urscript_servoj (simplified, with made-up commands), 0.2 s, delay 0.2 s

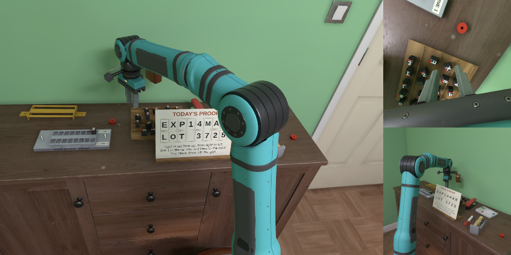R joints -36 13 90 0 77 83, 643 425 105, -1 0 -100, 73 68 -1, 31. Camera -249 284 745, 76 -9 -64, -4 -99 9
servoj([-0.6295, 0.2210, 1.5751, 0.0074, 1.3487, 1.4455])
rq_move(184)

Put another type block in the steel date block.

servoj([-0.6028, 0.2307, 1.6446, -0.0005, 1.2614, 1.3246])
